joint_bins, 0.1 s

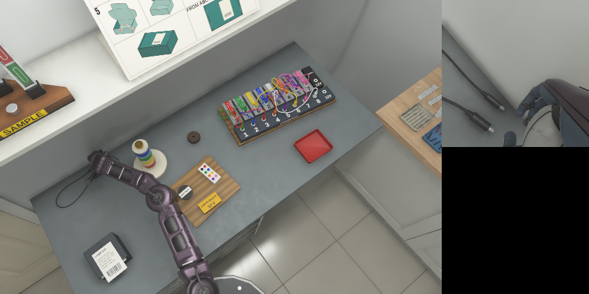R joints 106 75 -117 47 85 -50 27, 461 -675 42, 0 -1 -100, 65 -76 1, 12, tips 14 22 91, 14 57 91, 6 36 63, -8 34 55, -18 33 50. Torso joints 623. Base. Camera -6 -147 1261, -2 -42 -91, -100 9 -2

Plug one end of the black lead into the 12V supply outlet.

126 127 128 128 130 130 129 38 128 128 128 128 128 128 128 128 128 128 128 128 128 128 128 128 128 128 128
